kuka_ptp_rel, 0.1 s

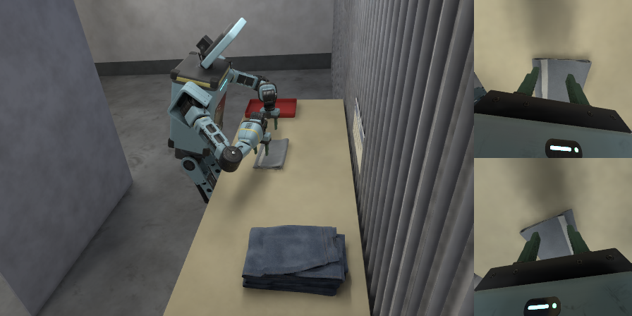R joints 63 39 -67 127 62 -103 0, 335 -148 111, 1 2 -100, -98 21 0, 54. L joints 68 39 -71 124 63 -100 -27, 353 148 109, 1 0 -100, 97 -24 1, 54. Torso joints 489. Base. Camera 627 -1735 1127, -22 81 -54, 97 20 -10

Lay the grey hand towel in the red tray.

R: PTP_REL {A1 -0.50, A2 -0.23, A3 0.57, A4 -0.52, A5 -0.21, A6 -0.05, A7 2.87}
L: PTP_REL {A1 0.39, A2 -0.13, A3 -0.52, A4 -0.75, A5 0.24, A6 0.60, A7 -3.95}
